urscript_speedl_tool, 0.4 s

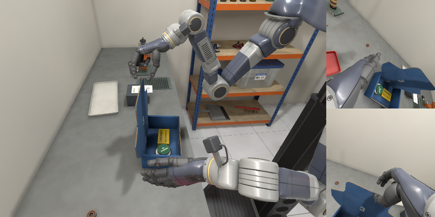R -69 293 557, -25 91 -33, -97 -26 3, 29, tips 15 24 125, 24 68 126, 7 68 126, -10 40 66, -21 39 59. L 26 409 338, -27 26 93, 78 -50 37, 29, tips 55 -104 74, 27 -143 97, 4 -153 102, -18 -144 97, -40 -123 85. Base. Camera 616, 1 61 79, 100 -1 0

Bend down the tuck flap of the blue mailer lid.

speedl(in_tool([-0.027, -0.016, 0.077, 0.00, 0.00, 0.00]), a=5) # right
rq_move(187) # right
set_thumb([0.000, 0.003, -0.001]) # right
set_index([-0.002, 0.002, 0.000]) # right
set_middle([0.000, 0.000, 0.000]) # right
set_ring([0.000, 0.000, 0.000]) # right
set_little([0.000, 0.000, 0.000]) # right
speedl(in_tool([0.047, -0.033, 0.112, 0.00, 0.00, -0.01]), a=5) # left
rq_move(178) # left
set_thumb([0.000, 0.000, 0.000]) # left
set_index([0.000, 0.000, 0.000]) # left
set_middle([0.000, 0.000, 0.000]) # left
set_ring([0.000, 0.000, 0.000]) # left
set_little([0.000, 0.000, 0.000]) # left
set_base([0.000, 0.000, 0.000])
